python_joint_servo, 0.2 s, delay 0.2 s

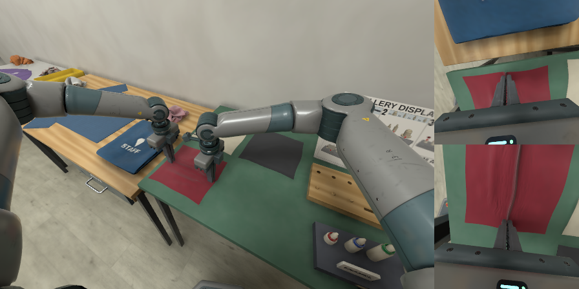R joints 90 6 -102 98 89 -78 24, 522 80 14, 0 0 -100, 93 -38 0, 3. L joints 101 44 -119 103 -87 68 -56, 602 275 14, 1 0 -100, 93 -38 1, 4. Torso joints 685. Base. Head 7 43. Camera 137 11 566, 73 9 -68, 12 -99 0
right.servo_j([1.573, 0.098, -1.782, 1.705, 1.545, -1.365, 0.427])
right.gripper.move(0.003)
left.servo_j([1.769, 0.764, -2.075, 1.799, -1.523, 1.179, -0.969])
left.gripper.move(0.004)
torso.move(0.685)
base.move(0.000, 0.000, 0.000)
head.move(0.118, 0.749)

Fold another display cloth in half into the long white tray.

right.servo_j([1.570, 0.100, -1.785, 1.707, 1.535, -1.359, 0.429])
right.gripper.move(0.000)
left.servo_j([1.765, 0.759, -2.079, 1.793, -1.526, 1.182, -0.968])
left.gripper.move(0.001)
